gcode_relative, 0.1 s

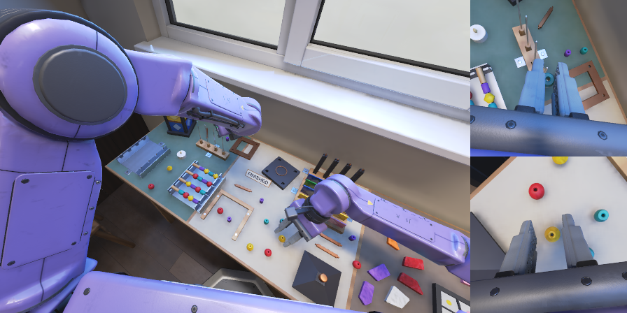R 288 -118 52, -28 41 -87, 82 57 0, 33. L 589 108 179, 55 38 -74, 57 -82 0, 15. Base. Head 7 52. Camera 124 9 626, 61 8 -79, 12 -99 0

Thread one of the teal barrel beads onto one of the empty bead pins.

T1 G91 G1 X0.0 Y-0.1 Z-1.0
T2 G91 G1 X4.2 Y3.0 Z0.0 A0.0 B0.0 C0.0 S0.0
